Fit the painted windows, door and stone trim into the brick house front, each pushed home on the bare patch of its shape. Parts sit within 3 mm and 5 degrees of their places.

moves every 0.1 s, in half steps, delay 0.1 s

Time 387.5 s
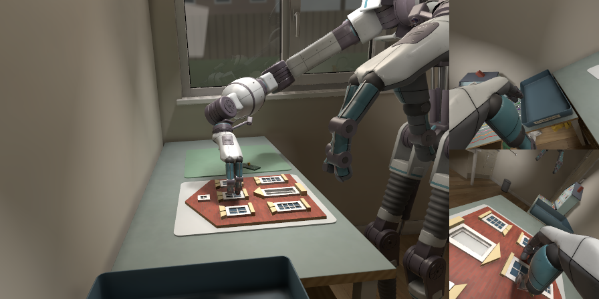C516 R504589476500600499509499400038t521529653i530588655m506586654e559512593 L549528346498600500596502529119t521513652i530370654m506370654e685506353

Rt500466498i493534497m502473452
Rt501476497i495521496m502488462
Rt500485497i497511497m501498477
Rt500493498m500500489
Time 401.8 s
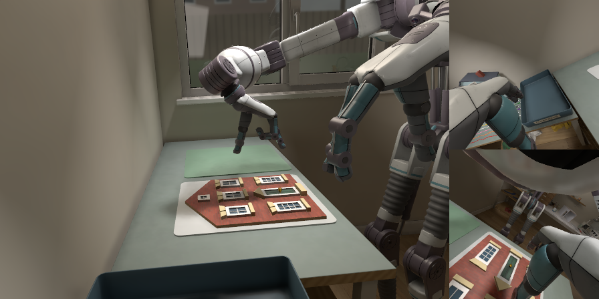C516 R525558477503600501599497511085t522486652i521628653m509554593e545492567 L549528346498600500596502529119t521513652i530370654m506370654e685506353

hold
hold
hold
hold
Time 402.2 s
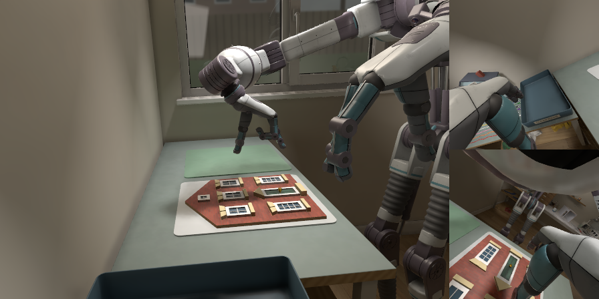C516 R525558477503600501599497511085t522486652i521628653m509554593e545492567 L549528346498600500596502529119t521513652i530370654m506370654e685506353

hold
hold
hold
hold
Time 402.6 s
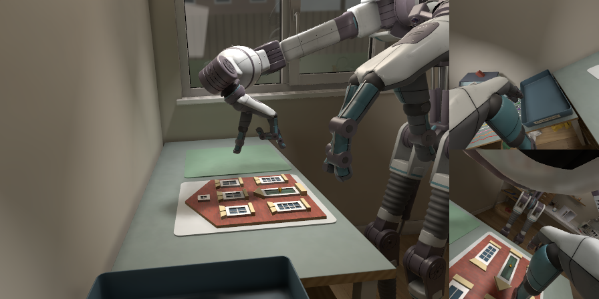C516 R525558477503600501599497511085t522486652i521628653m509554593e545492567 L549528346498600500596502529119t521513652i530370654m506370654e685506353

done
